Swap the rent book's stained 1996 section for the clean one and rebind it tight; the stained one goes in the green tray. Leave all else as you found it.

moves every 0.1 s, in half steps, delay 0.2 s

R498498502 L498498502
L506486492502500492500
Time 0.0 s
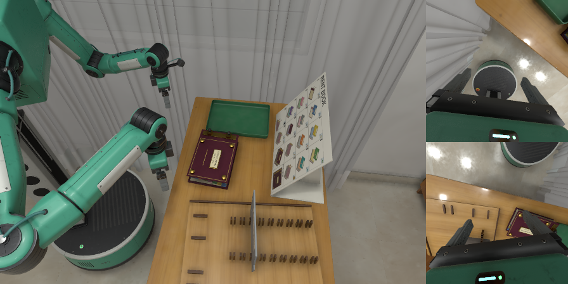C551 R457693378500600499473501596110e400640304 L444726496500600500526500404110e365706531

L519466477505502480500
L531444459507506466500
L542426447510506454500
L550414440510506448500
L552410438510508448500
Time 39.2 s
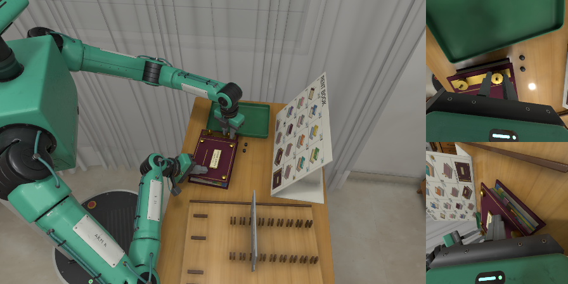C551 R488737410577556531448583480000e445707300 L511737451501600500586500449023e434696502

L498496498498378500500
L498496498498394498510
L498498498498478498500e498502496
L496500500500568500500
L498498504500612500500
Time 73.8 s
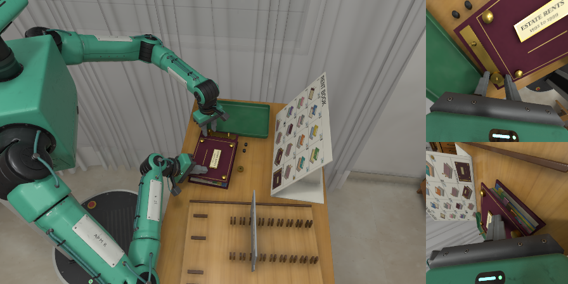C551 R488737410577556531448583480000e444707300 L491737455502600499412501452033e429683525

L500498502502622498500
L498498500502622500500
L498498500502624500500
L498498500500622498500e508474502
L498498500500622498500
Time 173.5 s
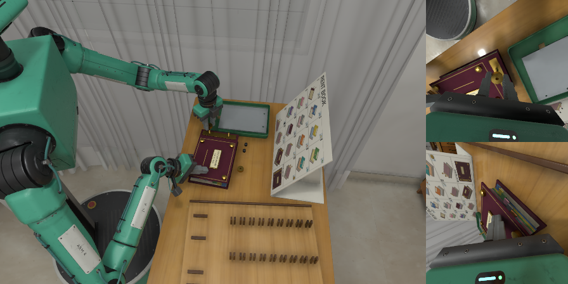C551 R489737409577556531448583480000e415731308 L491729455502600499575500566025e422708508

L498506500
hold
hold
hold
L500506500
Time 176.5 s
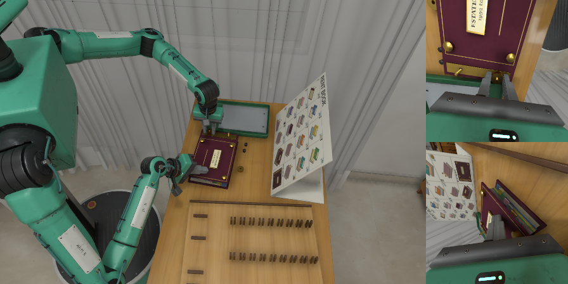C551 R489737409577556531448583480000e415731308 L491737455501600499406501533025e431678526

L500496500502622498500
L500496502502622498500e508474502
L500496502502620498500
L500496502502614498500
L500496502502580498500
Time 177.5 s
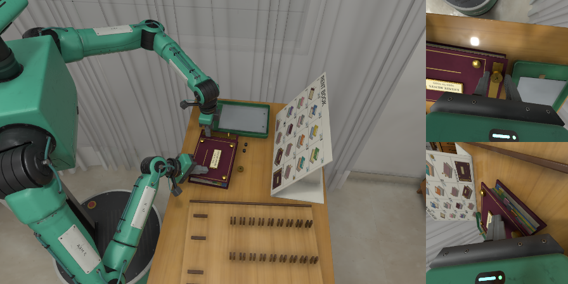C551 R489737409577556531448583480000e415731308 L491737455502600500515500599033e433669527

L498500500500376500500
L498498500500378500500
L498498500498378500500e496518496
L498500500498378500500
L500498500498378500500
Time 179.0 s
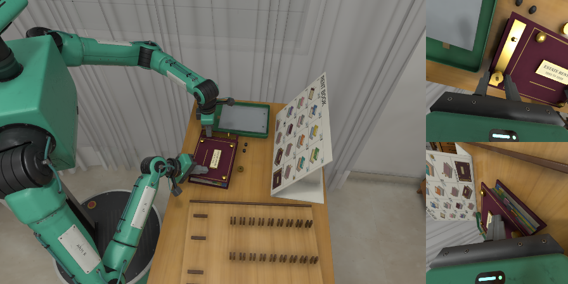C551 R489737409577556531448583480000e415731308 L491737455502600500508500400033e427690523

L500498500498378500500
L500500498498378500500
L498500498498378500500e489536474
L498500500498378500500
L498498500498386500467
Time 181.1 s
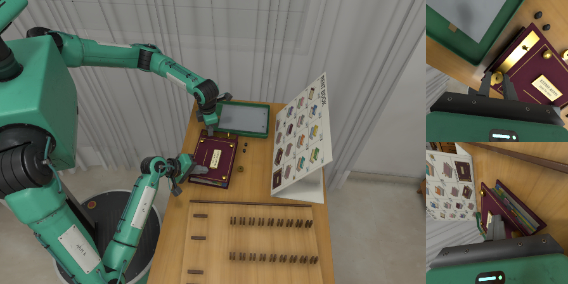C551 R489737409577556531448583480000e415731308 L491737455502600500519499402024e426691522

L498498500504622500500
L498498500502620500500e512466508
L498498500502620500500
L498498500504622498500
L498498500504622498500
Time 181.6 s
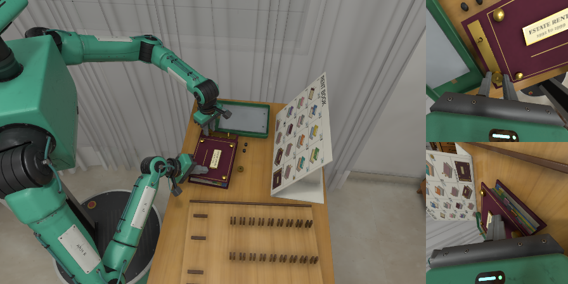C551 R489737409577556531448583480000e415731308 L491737455502600499421501439024e429683525

L498498500502620500500
L498498500502620500500e510470504
R498504500498500500500 L498498500502620500500
L498498500502620498500
L498498500502622500500
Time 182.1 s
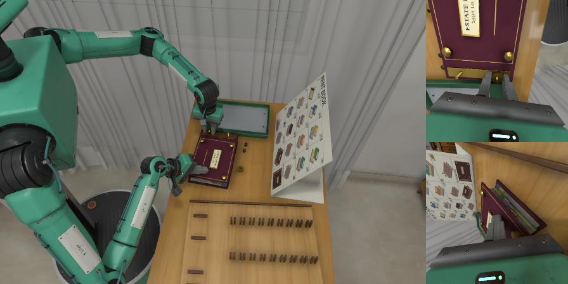C551 R489737409577556531448583480000e415731308 L491737455502600500410502543024e431676527

L498498500502622500500
L498498500502620500500
L498498502502612500500e508476500
L498498502502580500500
L500498502502536500510
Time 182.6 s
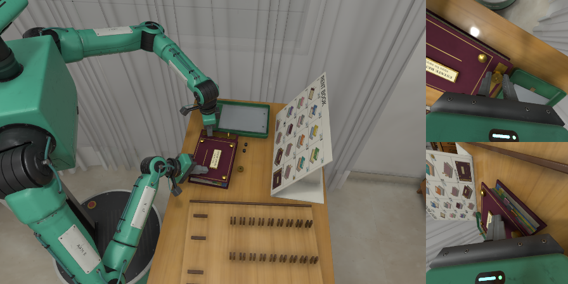C551 R489737409577555531449583479000e415731308 L491737455502600500499500600024e433671527

L500498502500468500500
L500498500500410500500
L498498500500382500500
L498498498498378498500
L498500500498378500500e494520498
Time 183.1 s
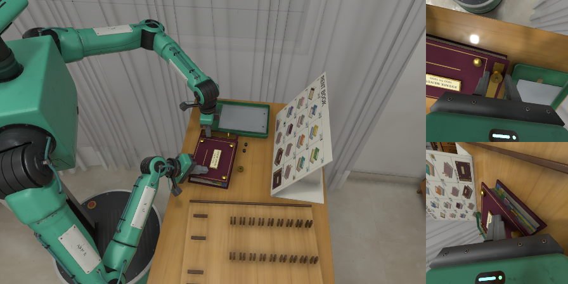C551 R489737409577555531449583479000e415731308 L491737455502600500504500600034e433670527

L498500500498378500500
L500498500498376500500
L498498500498378500500
L498498500500378500500
L498500498500378500500e496522492
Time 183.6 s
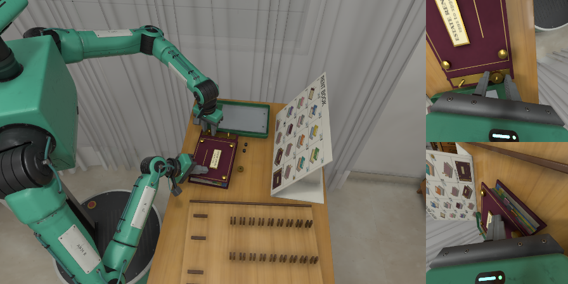C551 R489737409577555531449583479000e415731308 L491737455502600500412502547034e431676527

L498500498498376500500
L498500500498378500500
L498500500498378500500
L500498500498378500500
L500498500498378500500e492526490
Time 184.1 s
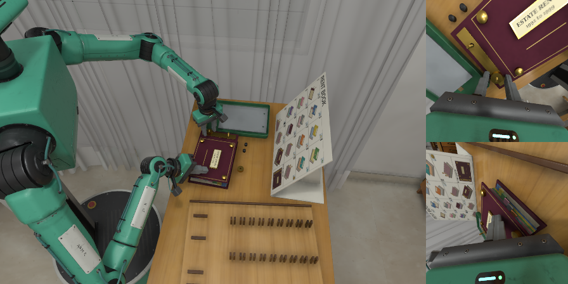C551 R489737409577555531449583479000e415731308 L491737455502600500420502440034e429683525

L498500500498378500500
L498500500498378500500
L498498500498378500500
L498498500498378500500e491532484
L498500500498378500500
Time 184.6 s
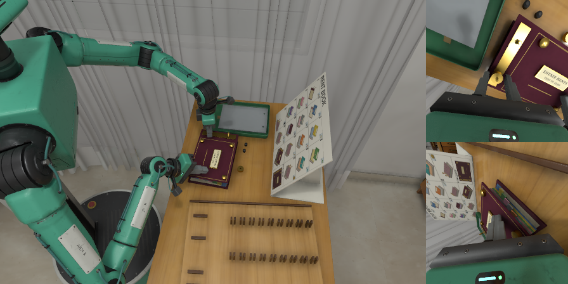C551 R489737409577555531449583479000e415731308 L491737455502600500519500402034e427691522

L498500500498378500500
L498500500498378500500
L500498500500378500500e489534474
L498498498500386500466
L498498498500428500500
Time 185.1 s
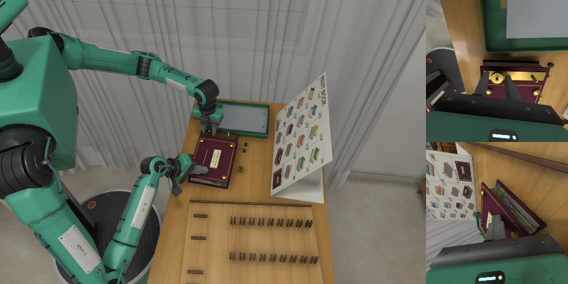C551 R489737409577555531449583479000e415731308 L491737455502600500597498474034e423701517

L498500500500472500500
hold
hold
hold
L498500500500550500500
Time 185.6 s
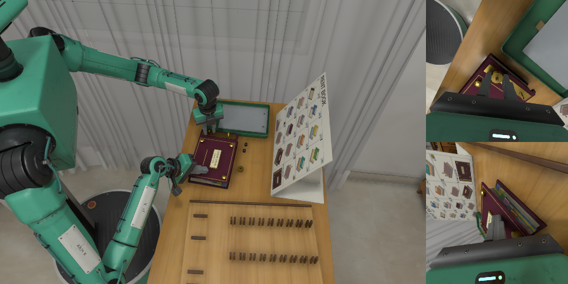C551 R489737409577555531449583479000e415731308 L491737455502600500596498529024e422706513

L498500500502600500500
L498500500502620500500e515458531
L498500500502620500500
L500500500502620500500
L500500500502620500500
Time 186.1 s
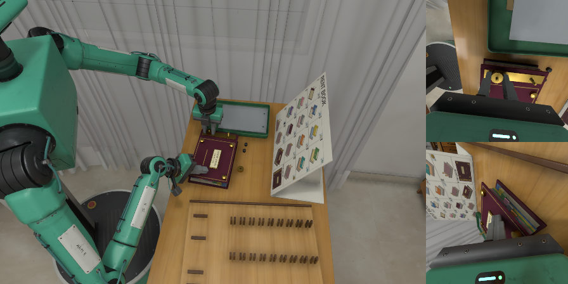C551 R489737409577555531449583479000e415731308 L491737455502600500593498463024e423700517

L500500500502620500500e513462518
L500500500502622500500
L500500500502620500500
L500500500504620498500
L500500500504622498500e514464510
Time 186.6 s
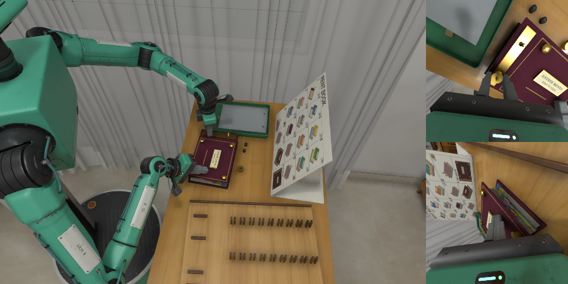C551 R489737409577555531449583479000e415731308 L491737455502600499508499400024e426691522

L500500500504620498500
L500500500502620498500
L500498500502620498500
L498498500502620498500
L498498500504622498500e510470504
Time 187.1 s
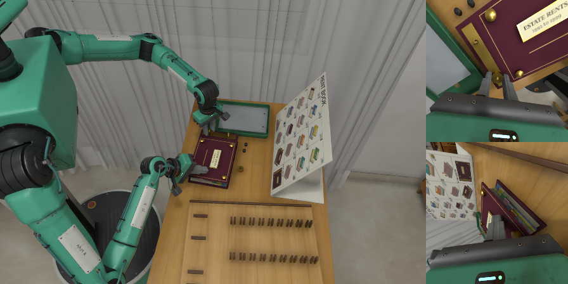C551 R489737409577555531449583479000e415731308 L491737455502600499415501448024e429683525

L498498500504620498500
L498498500502620498500
L498498500502620500500
L498498500502620500500e508476502
L498498500502622500500
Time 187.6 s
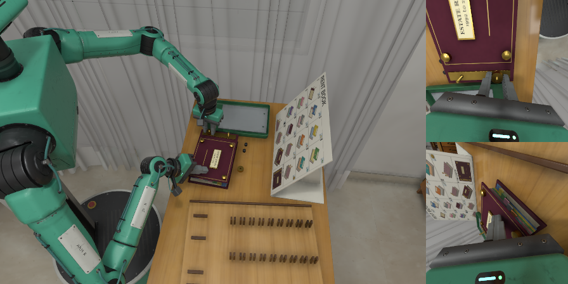C551 R489737409577555531449583479000e415731308 L491737455502600500415502553024e431676527

L498498500502622500500
L498498502504620500500e510478496
L498498502504614500500
L498498502502582500500
L498498502502536500510
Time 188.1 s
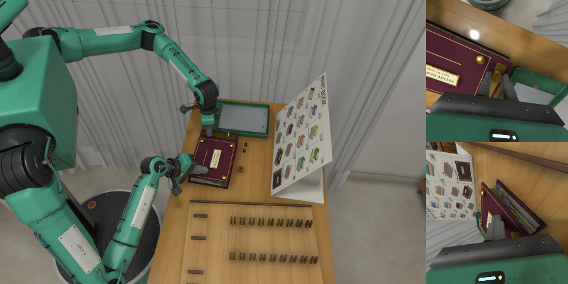C551 R489737409577555531449583479000e415731308 L491737455502600500509500600024e433670527

L498498502502468500509
L498498502500410500500e498510498
L498500500498382500500
L500500500498376498500
L500500500498376500500
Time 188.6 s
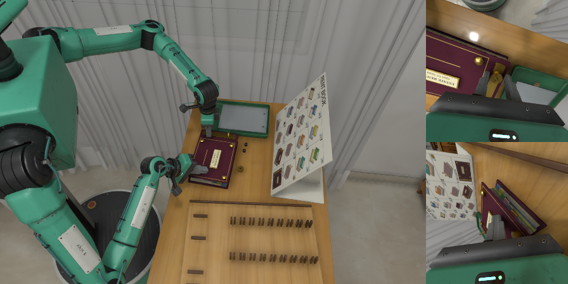C551 R489737409577555531449583479000e415731308 L491737455502600500493500600033e433669527

L498498500498378500500e496520496
L498498498498378500500
L498498498500380500500
L498500500498378500500
L498498500498378500500
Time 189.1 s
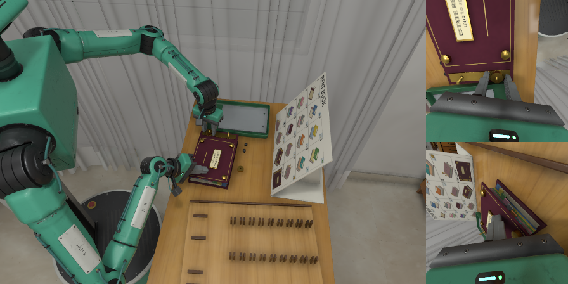C551 R489737409577555531449583479000e415731308 L491737455502600500407502537033e431675527

L498498500498378500500e494522494
L500498498498378500500
L500500500498378500500
L498500500498378500500
L498500500498376500500
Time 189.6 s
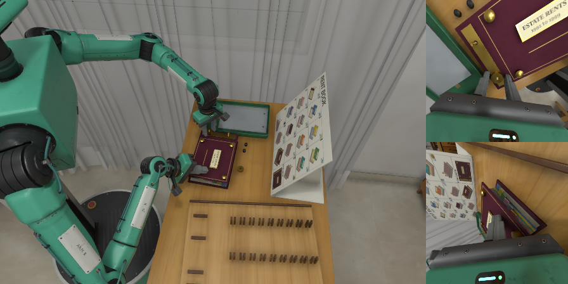C551 R489737409577555531449583479000e415731308 L491737455502600500427502432033e429682525

L498498500498378500500e492528488
L500498500498378500500
L500498500498378500500
L498500500498378500500
L498500500498378500500e491532482
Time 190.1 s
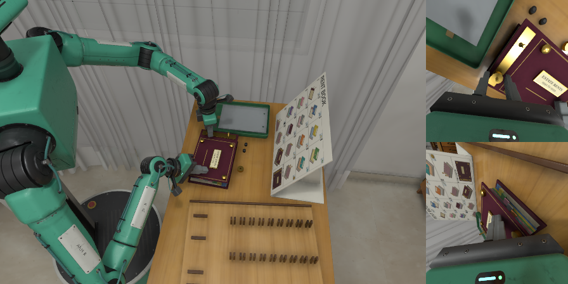C551 R489737409577555531449583479000e415731308 L491737455502600500530499405033e427690523

L498500498498378500500
L498498498498378500500
L498498500498378500500
L498498502500388500467e489532476
L498500500500428500500
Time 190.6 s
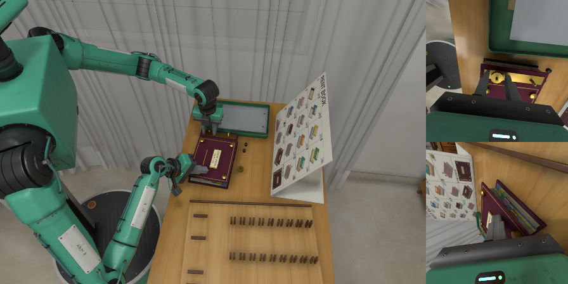C551 R489737409577555531449583479000e415731308 L491737455502600500599498486033e423700517

L500500500500472498500
hold
L500500500500500500500
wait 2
L498500500502550500500
L498500500502598500500
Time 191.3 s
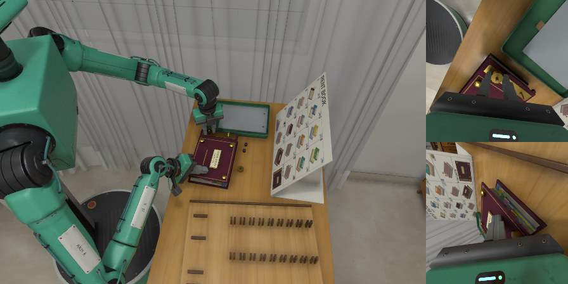C551 R489737409577555531449583479000e415731308 L491737455502600500596498529025e422705514

L500500500502618500500e515460529
L500500500502620498500
L500500500502622498500
L500500500502620500500
L500500500502620500500e513460518
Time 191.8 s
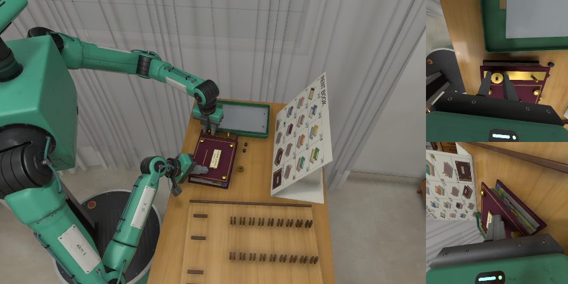C551 R489737409577555531449583479000e415731308 L491737455502600500588498453025e424698519

L500500500502620500500
L500500500502622500500
L500500500504622498500
L500500500504622498500
L500500500504620498500e514466508
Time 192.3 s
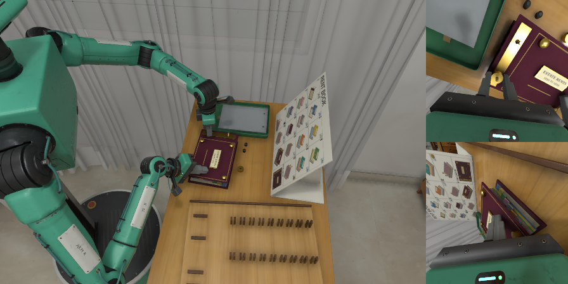C551 R489737409577555531449583479000e415731308 L491737455502600499497499400025e427689523

L500500500504620498500
L500500500504620498500
L500500500504620498500
L500500500502620498500
L500500500502620498500e510468504
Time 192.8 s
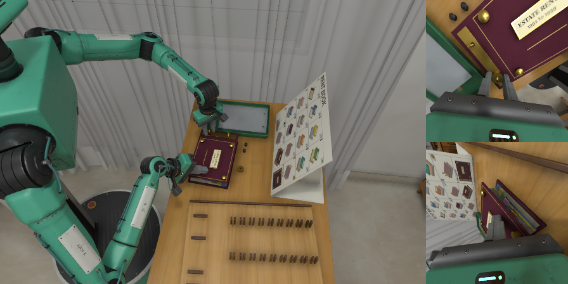C551 R489737409577555531449583479000e415731308 L491737455502600499409501458025e430681526

L498500500502622498500
L498500500502622498500
L498500500502620498500
L498500500502620498500
L498500500502622498500
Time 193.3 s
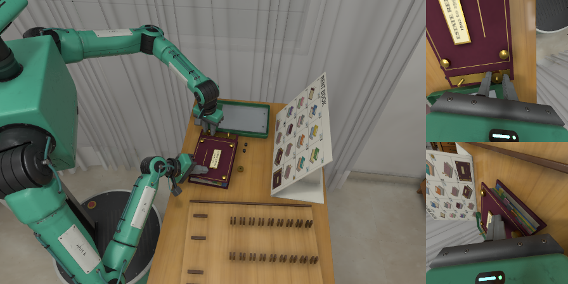C551 R489737409577555531449583479000e415731308 L491737455501600500421501562025e432674527

L498500500502622500500e508476500
L498500502502614500500
L498500502502580500500
L498498502502536500510
L498498502502470500508
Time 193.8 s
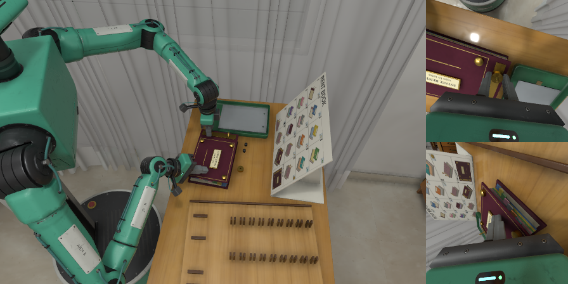C551 R489737409577555531449583479000e415731308 L491737455502600499519501598025e433668528

L500498500500414500500
L500498498500388500500
L500498500500384500500e498518494
L498500500498382500500
L498498500498382500500
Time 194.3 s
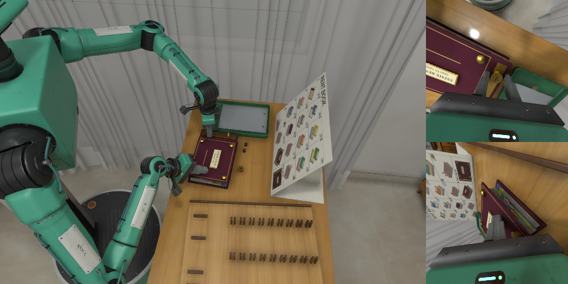C551 R489737409577555531449583479000e415731308 L491737455502600500484501599033e433671527

L498500500498382500500e496518496
L498498498500384500500
L498500500500384500500
L498500500498382500500
L498498500498382500500
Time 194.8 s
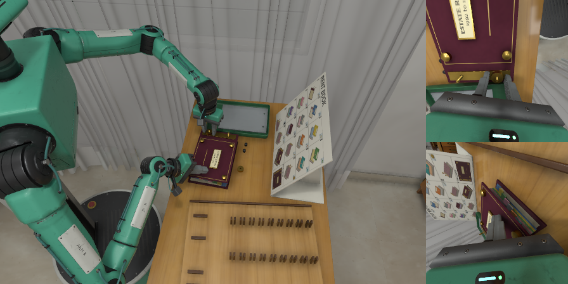C551 R489737409577555531449583479000e415731308 L491737455502600500406502533033e431675527

L498498500498384500500
L498498500498384500500e494524492
L500500500498382500500
L500500500498382500500
L498500500500382500500
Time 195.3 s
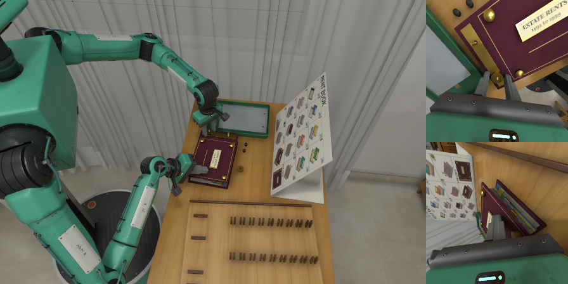C551 R489737409577555531449583479000e415731308 L491737455502600500426501433033e429683525

L498498500498382500500e492528488
L498498498498384500500
L498498500498384500500
L498500500498382500500
L500500500498382500500e491530482
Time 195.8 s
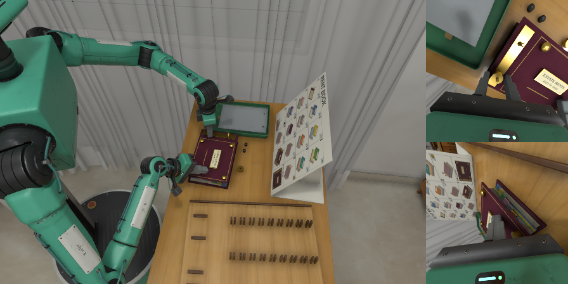C551 R489737409577555531449583479000e415731308 L491737455502600500525499403033e427691523

L500500500498382500500
L498498498500384500500
L498498500500384500500
L500498500498384500500e489534476
L498500500498390500467
